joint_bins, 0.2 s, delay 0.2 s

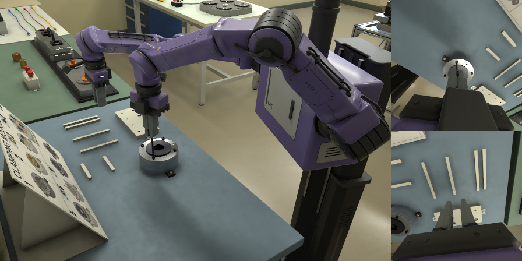R joints 86 39 109 61 -54 -130 -132, 629 -324 123, -1 -1 -100, 32 -95 0, 22. L joints 140 -13 39 77 5 -78 114, 493 -53 148, -1 0 -100, 73 -69 -1, 4. Torso joints 705. Base. Camera 593 786 680, -22 -82 -53, -97 25 2

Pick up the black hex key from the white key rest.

128 128 128 128 128 128 128 59 127 128 128 128 128 128 128 0 128 128 128 128
